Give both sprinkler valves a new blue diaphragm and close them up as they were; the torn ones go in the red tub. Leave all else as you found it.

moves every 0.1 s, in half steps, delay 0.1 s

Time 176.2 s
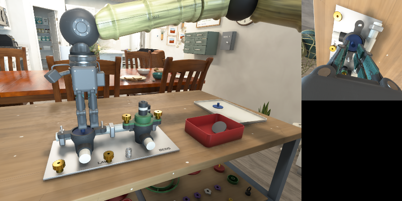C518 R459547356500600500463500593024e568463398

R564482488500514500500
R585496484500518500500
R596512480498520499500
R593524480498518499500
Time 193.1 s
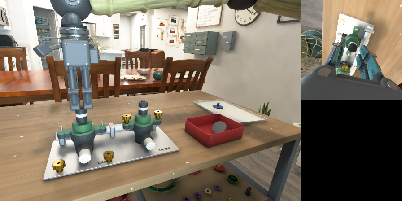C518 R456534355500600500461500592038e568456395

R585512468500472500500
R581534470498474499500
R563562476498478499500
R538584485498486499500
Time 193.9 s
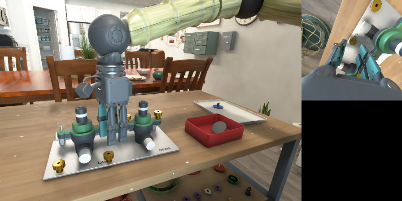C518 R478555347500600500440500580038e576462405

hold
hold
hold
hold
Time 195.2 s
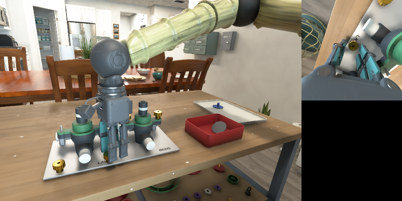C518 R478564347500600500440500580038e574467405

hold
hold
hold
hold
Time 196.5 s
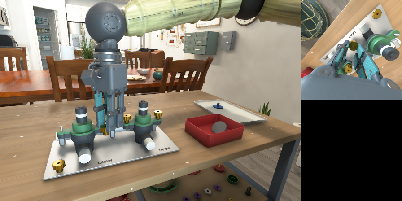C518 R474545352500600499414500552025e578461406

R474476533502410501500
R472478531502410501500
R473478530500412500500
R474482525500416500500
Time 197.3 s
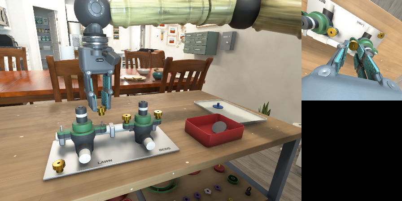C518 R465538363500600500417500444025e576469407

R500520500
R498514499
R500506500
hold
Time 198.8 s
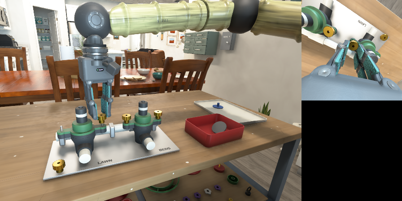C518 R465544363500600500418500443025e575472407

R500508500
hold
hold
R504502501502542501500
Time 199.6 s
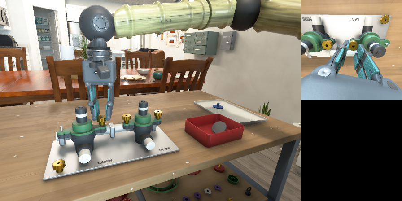C518 R467545364499600500400499499025e577470408

R512500494501602498500
R512500492501600498500
R510500490498602499500
R509500489498602499500
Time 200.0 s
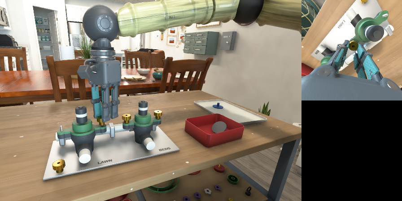C518 R469546363500600500427499569025e578464407

R506500487500602497500
R504500485500604497500
R501500486500604500500
R499500486500604500500
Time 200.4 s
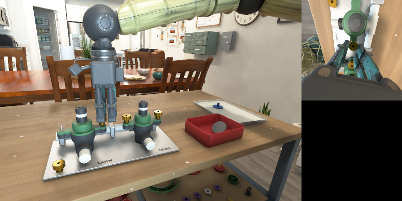C518 R471546360500600500496500600025e578457404

R496500486500604500500
R493500487500604500500
R492500488500606500500
R489500491500608500500
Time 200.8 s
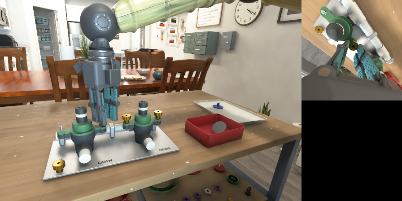C518 R470546357500600500567500574025e575450399

R488502493500610500510
R491502495500580500506
R497500497500536500500
R503498503502478501500
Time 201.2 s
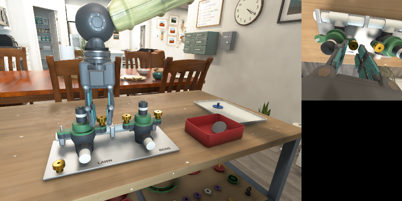C518 R467546356500600499599500517031e573443392

R509496505500426500500
R511496506500398500500
R511498509500392500500
R510498510500392500500
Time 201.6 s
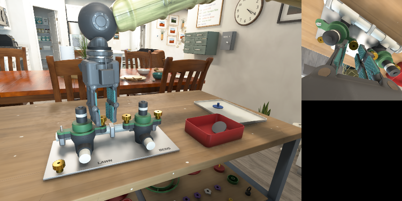C518 R469545357500600500575500566031e574447397

R507500511500394500500
R504500514500396500500
R501500514500396500500
R498498512500396500500
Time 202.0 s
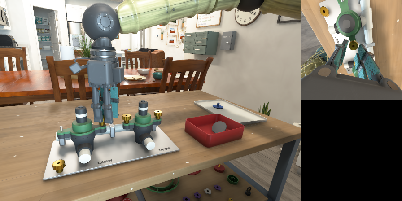C518 R471545360500600500506500600031e577455403

R497500513500396500500
R493500512500396500500
R491500511500398500500
R489500507500400500500
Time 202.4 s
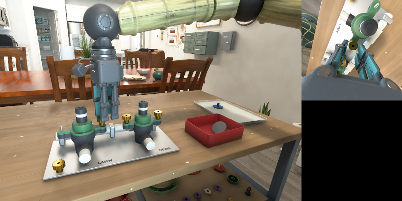C518 R469545363500600500434500576031e578463407

R489500504500400500500
R487500503500398500500
R487500503500396500500
R486500499500396500500
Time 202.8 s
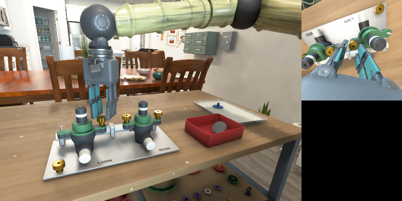C518 R467545364500600500400500510031e577469408

R488502496500396500500
R490502497500414500488
R494502498500452500500
R501502498500502500500
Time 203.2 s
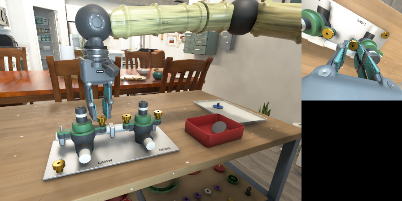C518 R465545363500600500416500446025e575474408

R507502501500556500500
R513502503500592500500
R514502501500604500500
R514502499500606500500
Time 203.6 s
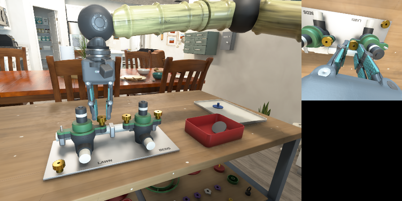C518 R466545364500600500401500488025e576472408

R514502496501602498500
R512502494501600498500
R512502492501600498500
R509502489498602499500
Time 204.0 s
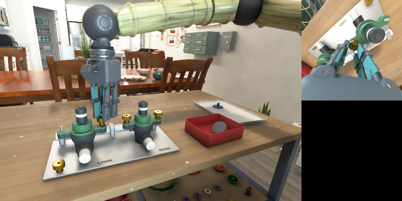C518 R469545363500600500420499560025e578466408

R507502488498604499500
R506502487498604499500
R503502484500604497500
R500502484500602497500
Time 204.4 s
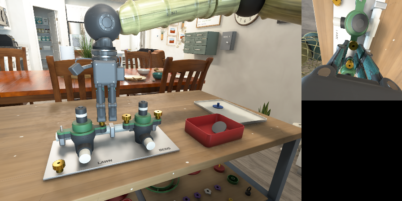C518 R471545361500600500484500599025e578459405

R499502486500604500500
R496502486500606500500
R493502487500606500500
R490502490500608500500
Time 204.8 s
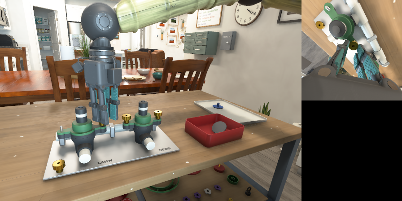C518 R470545358500600500558500581025e576452400

R489502491500610500500
R488502493500600500510
R493502497498562499506
R498500499500514500500
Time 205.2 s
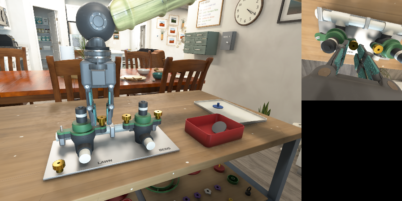C518 R468546356500600500598500520034e573444393

R505496504500458500500
R511494506500414500500
R512498507500394500500
R511500509500390500500
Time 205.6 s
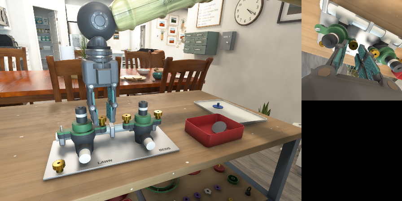C518 R469545357500600500583500556031e574446396

R507498511500392500500
R506500512500396500500
R503500513500396500500
R500500513500396500500
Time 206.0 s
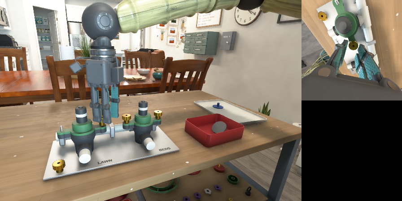C518 R470545359500600500518500598031e577455403

R500500513500396500500
R496500512500396500500
R493502512500396500500
R490500510500400500500
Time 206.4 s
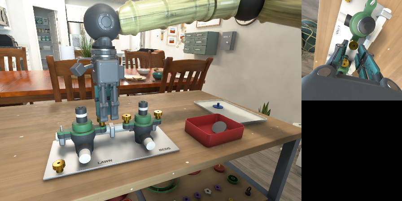C518 R470545362500600500443500582031e578462407

R489500507500400500500
R489498504500398500500
R487500503500398500500
R486500501500396500500
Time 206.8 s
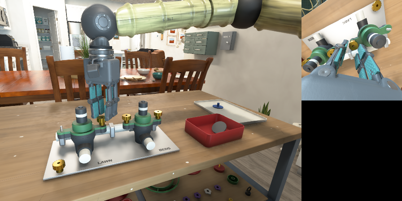C518 R468545364500600500402500521031e578468408

R487504497500396500500
R488504496500400500488
R491502495500430500500
R497502497500468500500
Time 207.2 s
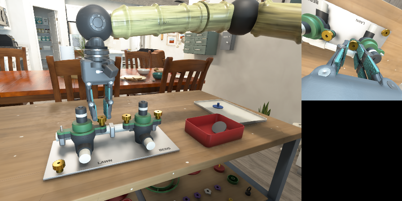C518 R465545363500600500413500450025e576474408

R498502499500490500500
hold
hold
R506502502502544501500
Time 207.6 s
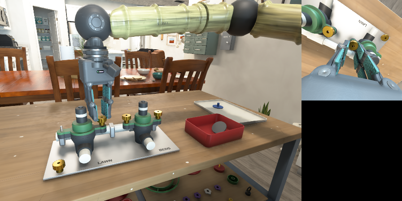C518 R465545363500600500418500443024e575474407

R510502503502586501500
R513502503500602500500
R513502500498604499500
R514502499501604498500
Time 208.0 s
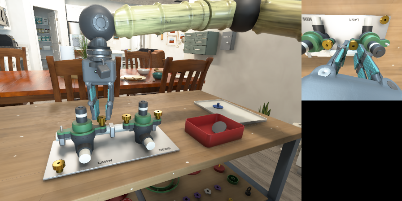C518 R467545364499600500400499499024e577471408

R512502494501602498500
R511502493500600497500
R510502490498600499500
R509502489500602500500
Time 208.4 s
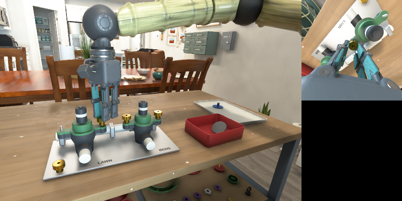C518 R469545363500600500427500569024e578465407

R506502487501604498500
R504502485500604497500
R501502486498604499500
R499502486500602500500
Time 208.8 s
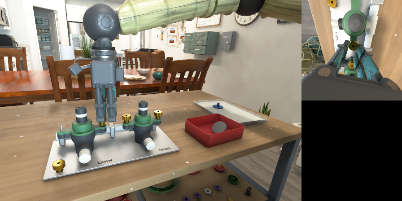C518 R470545360500600500496500600024e578458405

R497502485500602500500
R494502488500606500500
R492502488500608500500
R490502490498610499500
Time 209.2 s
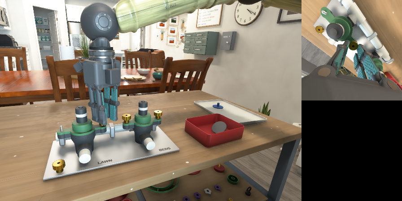C518 R469545357500600500568500574024e576451400

R488502493498608499510
R491502495500578500507
R495500496500536500500
R504498501500478500500
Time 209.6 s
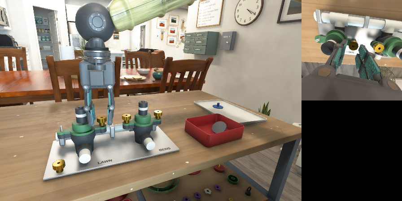C518 R467546356500600500598500517031e573444393

R509496505500426500500
R512496507500398500500
R511498509500392500500
R510498510500392500500
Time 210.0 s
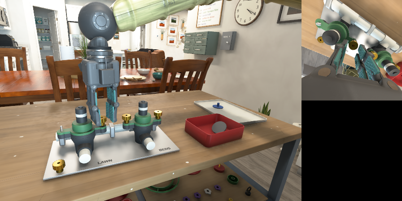C518 R469545357500600500575500566031e575448397

R507500511500394500500
R503500513500396500500
R500500513500396500500
R500500513500396500500
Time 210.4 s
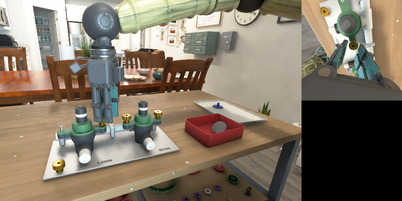C518 R470545360500600500506500600031e577456403

R497500513500396500500
R494502513500396500500
R490500510500398500500
R489500507500400500500
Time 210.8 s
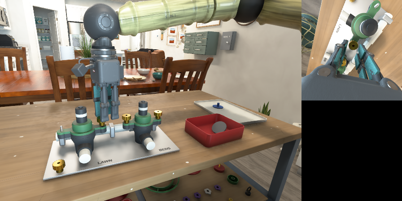C518 R470545363500600500435500576031e578463407

R489498504500400500500
R489500504500398500500
R486500501500396500500
R486502499500396500500
